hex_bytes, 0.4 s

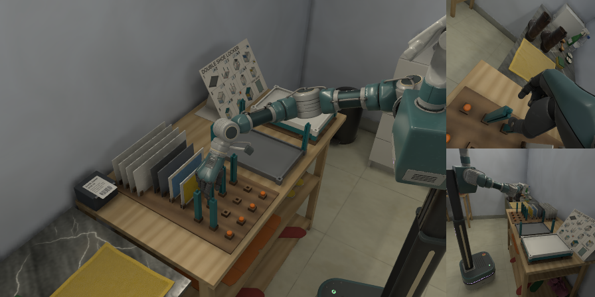R -34 1029 998, 0 100 0, -56 0 -83, 23, tips 15 20 124, 15 73 125, 7 43 74, -10 40 66, -22 39 59. Base. Camera 2010, 0 64 77, 100 0 0

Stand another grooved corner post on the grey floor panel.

7F17EA9A58127F8827C1C800800800800800800800800800800800800800800800800800800
